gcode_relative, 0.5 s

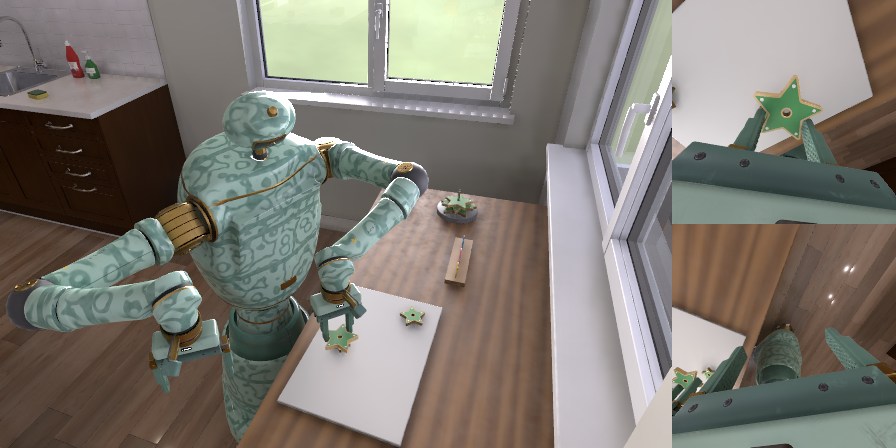R 364 -396 221, 0 0 -100, -50 -86 1, 110. L 413 -63 110, 1 -2 -100, -39 -92 1, 51. Base. Camera 955 -594 943, -58 58 -56, 72 69 -4

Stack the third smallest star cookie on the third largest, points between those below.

T2 G91 G1 X-0.2 Y118.3 Z19.2 A0.0 B-0.1 C14.5 S48.2
